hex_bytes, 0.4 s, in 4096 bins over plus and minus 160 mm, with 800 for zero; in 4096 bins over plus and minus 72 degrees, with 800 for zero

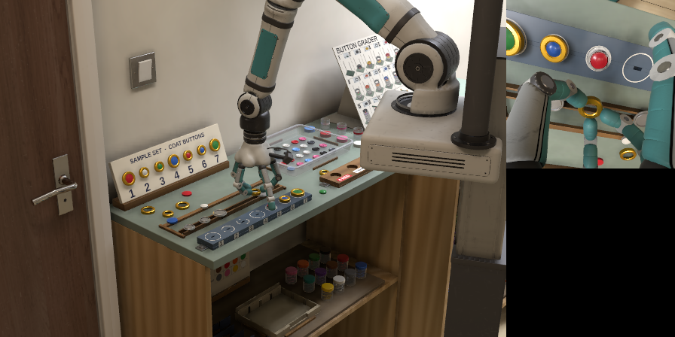R -1 908 1921, 0 100 0, -99 0 -12, 25, tips 0 -20 132, 98 -32 140, 12 16 132, -12 16 132, -101 -33 139. Base. Camera 955, 0 40 92, 100 1 0

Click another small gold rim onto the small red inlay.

9B566A8817FE7FD778F088008008007F37FF80D80080080080080080081D808817800800800
